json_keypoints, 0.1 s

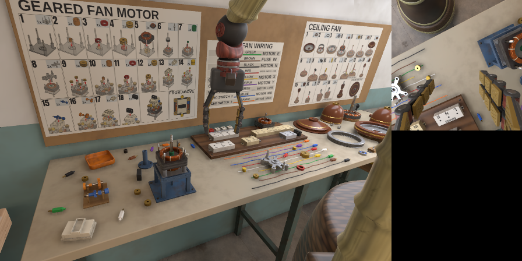R 452 281 195, -1 0 -100, -3 100 0, 83. Camera -174 368 459, 91 -1 -41, 1 -100 4
{"arm": {"points": [452.4, 280.1, 315.1, 452.9, 229.4, 194.8, 450.3, 331.8, 195.3]}}

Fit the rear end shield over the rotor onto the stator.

{"arm": {"points": [472.6, 225.6, 289.4, 467.4, 156.6, 169.5, 478.5, 294.2, 169.4]}}
